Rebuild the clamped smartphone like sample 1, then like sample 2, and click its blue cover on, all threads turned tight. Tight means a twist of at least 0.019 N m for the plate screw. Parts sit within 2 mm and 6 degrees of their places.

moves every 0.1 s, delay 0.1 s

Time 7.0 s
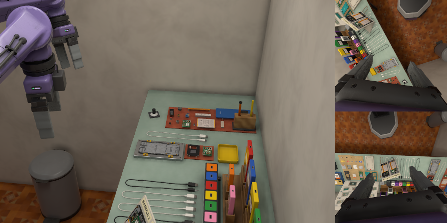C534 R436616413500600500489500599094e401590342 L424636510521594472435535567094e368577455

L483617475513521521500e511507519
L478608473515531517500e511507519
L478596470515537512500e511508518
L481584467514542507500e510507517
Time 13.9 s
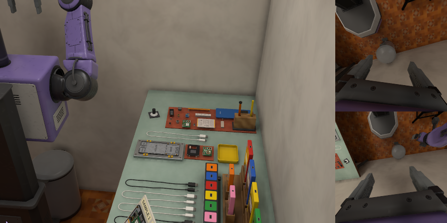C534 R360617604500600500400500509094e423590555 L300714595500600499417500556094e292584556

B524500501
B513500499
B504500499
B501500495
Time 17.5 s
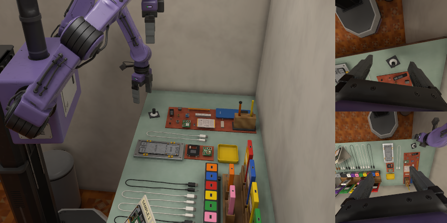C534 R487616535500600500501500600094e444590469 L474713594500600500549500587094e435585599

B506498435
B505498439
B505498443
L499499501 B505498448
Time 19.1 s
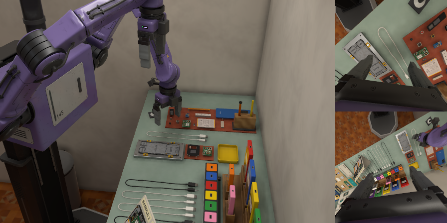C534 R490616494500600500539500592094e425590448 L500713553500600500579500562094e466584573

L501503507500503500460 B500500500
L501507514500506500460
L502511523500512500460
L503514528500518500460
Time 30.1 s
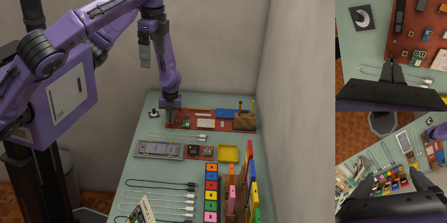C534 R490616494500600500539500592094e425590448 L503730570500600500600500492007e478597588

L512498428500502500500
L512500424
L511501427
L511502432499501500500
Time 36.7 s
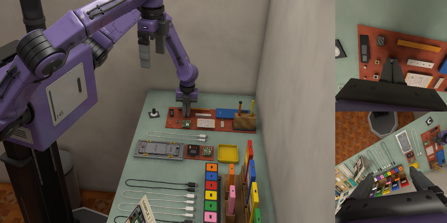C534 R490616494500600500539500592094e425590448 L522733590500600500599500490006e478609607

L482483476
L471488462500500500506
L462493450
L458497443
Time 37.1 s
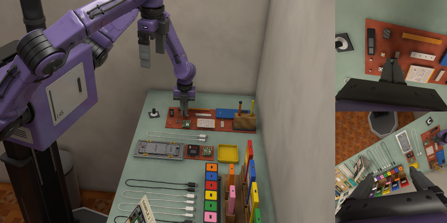C534 R490616494500600500539500592094e425590448 L518728585501600500599499490006e476603603

L455499441
L454500440
L453500440
L453500440
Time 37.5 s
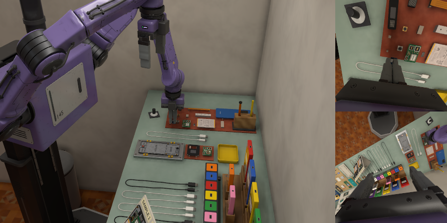C534 R490616494500600500539500592094e425590448 L504728567501600501599499490006e477595585

L453500440
L453500440
L453500440499501501500
L455501443
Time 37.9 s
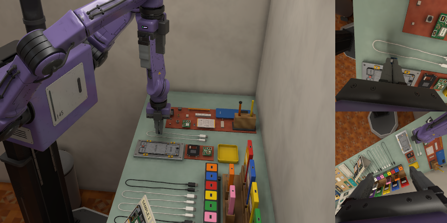C534 R490616494500600500539500592094e425590448 L490728548501600501599499490006e474591562

L459502447
L467506457
L478510471
L489511483
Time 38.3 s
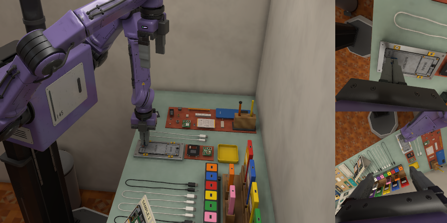C534 R490616494500600500539500592094e425590448 L476728531501600501599500489006e467591545

hold
L499504497
L500501499500500500500
hold
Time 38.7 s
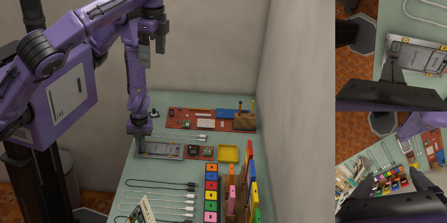C534 R490616494500600500539500592094e425590448 L474731527500600500599500489006e466593539

hold
L500501500
L500502500
L500503500
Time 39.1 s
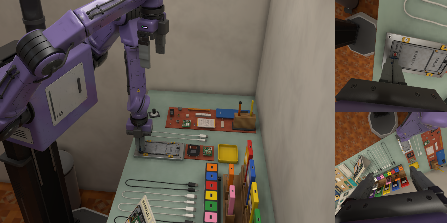C534 R490616494500600500539500592094e425590448 L474731527500600500599500489006e466593539

L500503500
L500503500
L500503500
hold
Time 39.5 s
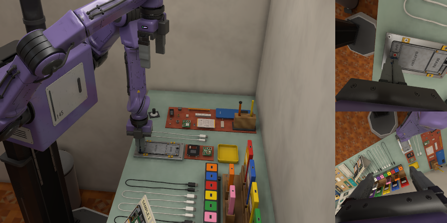C534 R490616494500600500539500592094e425590448 L474732527500600500599500489006e467594538

hold
hold
L500500500500500500519
hold
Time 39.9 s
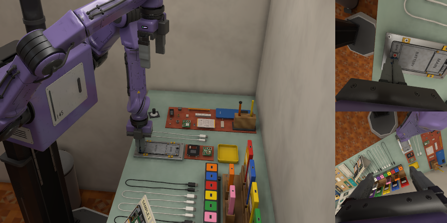C534 R490616494500600500539500592094e425590448 L474733527500600500599500489006e467595538

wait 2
L500499500
L501493502
L503487506
L510486518
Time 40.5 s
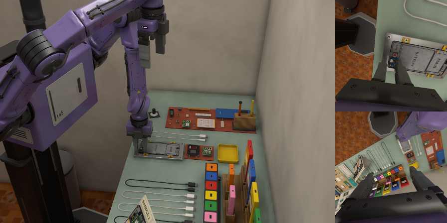C534 R490616494500600500539500592094e425590448 L474732527500600500599500489025e467594538

L517489532
L525494547
L530497556
L533499561
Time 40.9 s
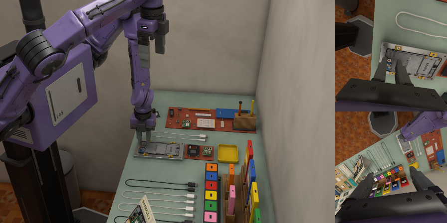C534 R490616493500600500539500592094e425590448 L478728535500600500599500489025e469591548

L533500563
L533500563e512504567
L533500563e507506571
L533500564501499499500e501509573
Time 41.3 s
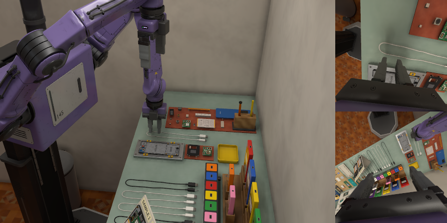C534 R490616494500600500539500592094e425590448 L489728554500600499599500489025e475591567

L534500564e495512572
L534500564e490515569
L533500564e486517564
L533500564
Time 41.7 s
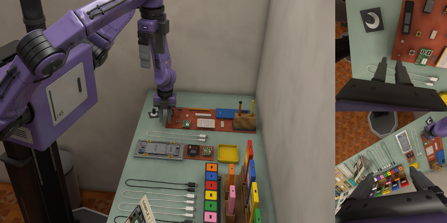C534 R490616494500600500539500592094e425590448 L499728574500600499599500489025e474595591

L533500563
L531501558
L527501551e493516525
L520504537e500513513
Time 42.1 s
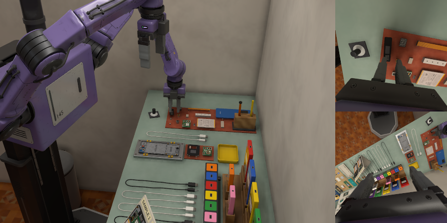C534 R490616494500600500539500592094e425590448 L509728593500600500599500489025e469601609

L513506525
hold
L503503505
hold
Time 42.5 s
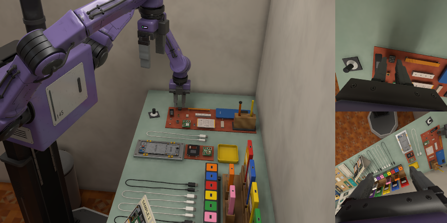C534 R490616494500600500539500592094e425590448 L514730603500600500599500490025e469605613

hold
L500500500
hold
L500502500
L500506500500499500500
L500509500
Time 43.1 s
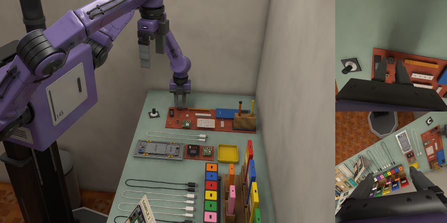C534 R490616494500600500539500592094e425590448 L515730604500600500599500490025e469605613

L500510500
L500507500
hold
hold
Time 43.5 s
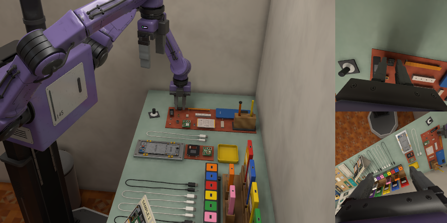C534 R490616494500600500539500592094e425590448 L515733604500600500600500490025e471607613

hold
L500500500500500500496
hold
L500500500500500500496
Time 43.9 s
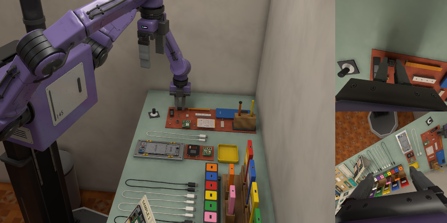C534 R490616494500600500539500592094e425590448 L515733604500600500600500490021e471607613

hold
L500500500500500500496
hold
L500499499
L499492499500500500506
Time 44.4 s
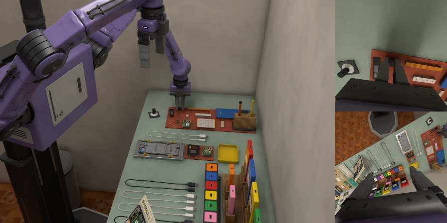C534 R490616494500600500539500592094e425590448 L515733604500600500600500490016e471607613

L497485495
L490482483
L481485468
L473490453
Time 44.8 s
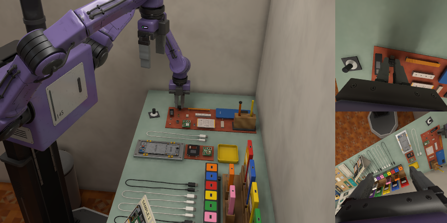C534 R490616494500600500539500592094e425590448 L514729601501600500600499491016e470604612

L467495443
L464498438
L463500437500501501500
L463500437
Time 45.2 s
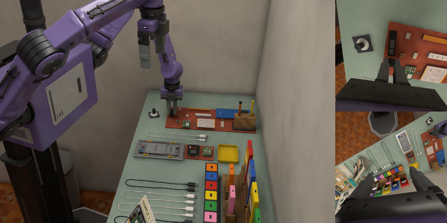C534 R490616494500600500539500592094e425590448 L504728584501600501600499490016e472596599

L462500436
L462500436
L462500436
L462500436
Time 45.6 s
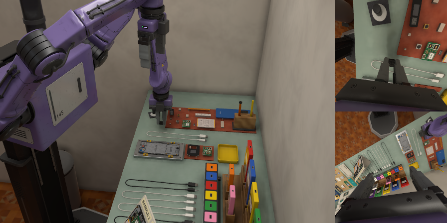C534 R490616494500600500539500592094e425590448 L492728564500600501599500490016e475591577

L463501437499501500500
L466502441
L470504449
L478507463
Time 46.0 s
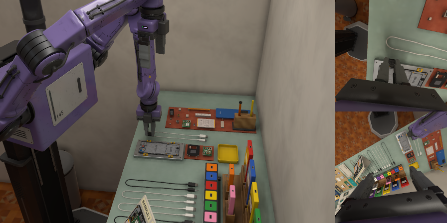C534 R490616494500600500539500592094e425590448 L481728545501600501599499489016e471590554

L486511477
hold
L498506495
L500502498
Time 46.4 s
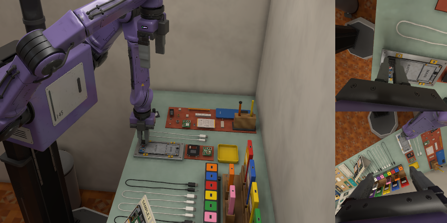C534 R490616494500600500539500592094e425590448 L476731538500600501599500489016e468592544

hold
hold
hold
L501501500
L501502500
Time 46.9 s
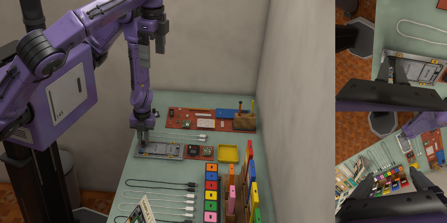C534 R490616494500600500539500592094e425590448 L476731537500600500599500489016e468593543

L500503500
L500503500
L499503500
L500503500
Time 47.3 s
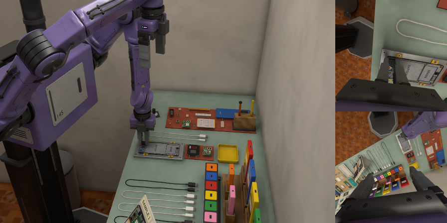C534 R490616494500600500539500592094e425590448 L476732537500600500599500489016e469593542

hold
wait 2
L499501501
hold
hold
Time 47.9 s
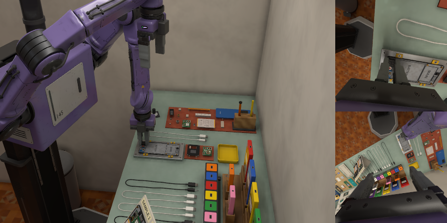C534 R490616494500600500539500592094e425590448 L476732537501600500599499489016e469594542

L499502501
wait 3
L499502502
hold
hold
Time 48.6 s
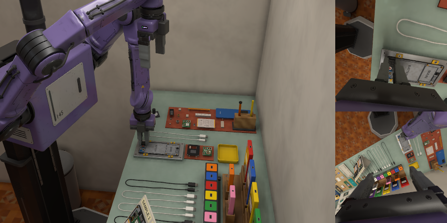C534 R490616494500600500539500592094e425590448 L476732537501600500599499489016e469594542

L500501501
hold
L500500499
hold
L499500499
hold
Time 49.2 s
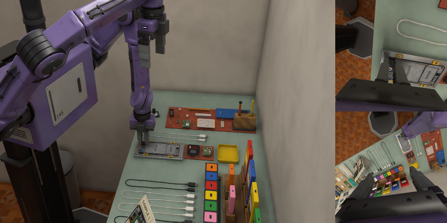C534 R490616494500600500539500592094e425590448 L476733537500600500599500489016e469594542

hold
L499500501
L499500502
hold
L499500501
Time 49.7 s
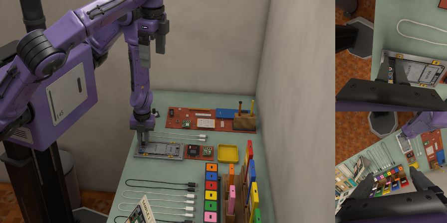C534 R490616494500600500539500592094e425590448 L476733537501600500599499489016e469594541

hold
hold
L500500500500500500540
L500500500500500500540
L500500500500500500540
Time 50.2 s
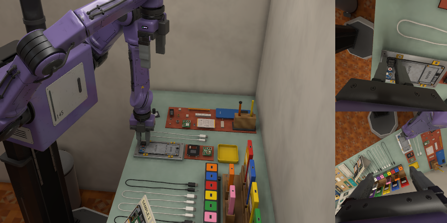C534 R490616494500600500539500592094e425590448 L476733538501600500599499489040e469594541

L500500500500500500516
hold
hold
L501497500500501500500
L503490502500503500500
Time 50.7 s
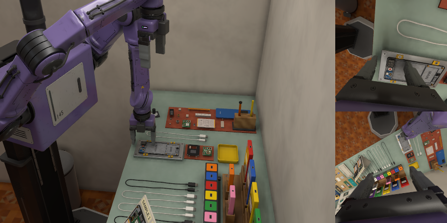C534 R490616494500600500539500592094e425590448 L476733538501600500599499489071e469594541

L512486506500510500500
L526487514500519500500
L541491522500528500500
L553496529500534500500
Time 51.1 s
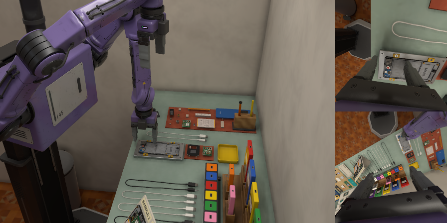C534 R490616493500600500539500592094e425590448 L479729539501600500598499480071e470591548

L559499533500538500500
L562501535500540500500
L563501536500541500500
L563500536501541500500
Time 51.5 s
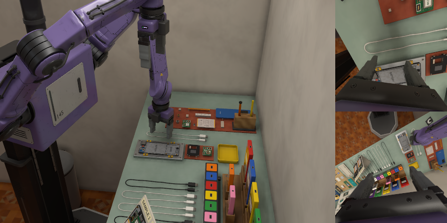C534 R490616494500600500539500592094e425590448 L496728548500600499583500444071e479595572

L563500536501541499500
L563500535501541499500
L563500535500541499500
L563500535500541499500
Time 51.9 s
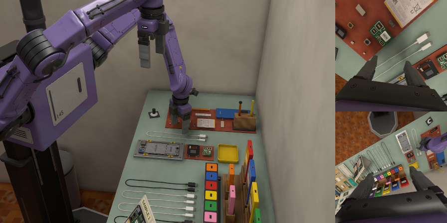C534 R490616494500600500539500592094e425590448 L516728559500600500550500414071e482606596

L560500534500539499500
L555500531500536499500
L545502525500529500500
L531505517500521500500
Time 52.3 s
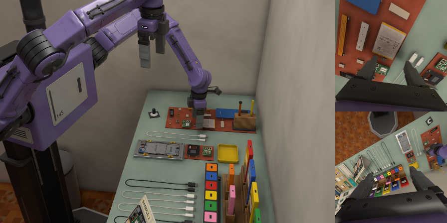C534 R490616494500600500539500592094e425590448 L535729570500600500509500400071e484618607

L518506509500512499500
hold
L503502500500502499500
hold
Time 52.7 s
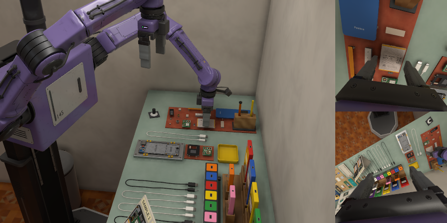C534 R490616494500600500539500592094e425590448 L543730575500600500491500400071e486624608

hold
hold
L500504500
L500507500
L500509500
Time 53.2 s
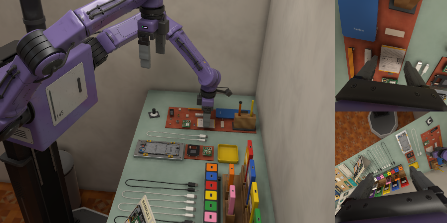C534 R490616494500600500539500592094e425590448 L543731574500600500490500400071e486624608

L501508499
hold
L500503500
hold
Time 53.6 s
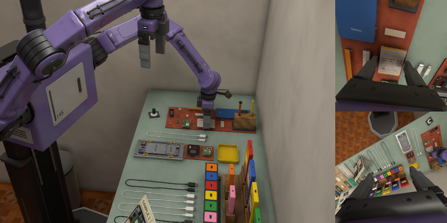C534 R490616494500600500539500592094e425590448 L543733574500600500490500400071e487625607

hold
L500500500500500500492
hold
L500500499500500500492
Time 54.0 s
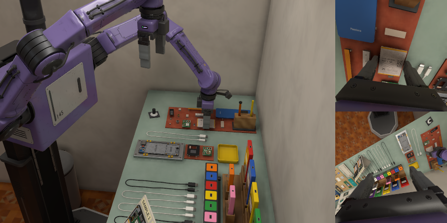C534 R490616494500600500539500592094e425590448 L543734575500600500490500400063e487625607

hold
L499498499500500500492
L498491499
L495484496
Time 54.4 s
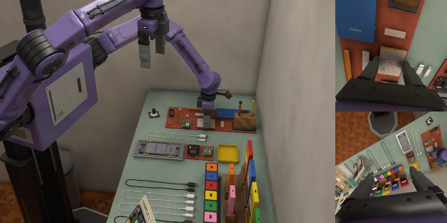C534 R490616494500600500539500592094e425590448 L543734574500600500490500400062e487625607

L483482486e491487506
L468484475500501500500
L454490463
L446495456
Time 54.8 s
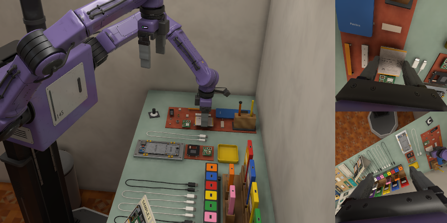C534 R490616494500600500539500592094e425590448 L539729571500600500490500400062e485622608

L441498453
L440500452e502477476
L439500452e503478471
L439500451e505479465
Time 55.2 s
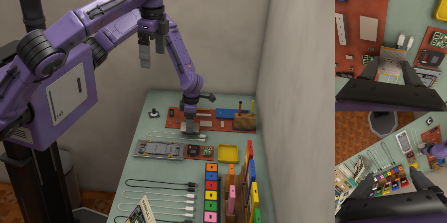C534 R490616494500600500539500592094e425590448 L522728557501600500489500401062e484614603

L439500451e505479458
L440500452500501501500e505481453
L443501455e504484450
L449503460e504488451
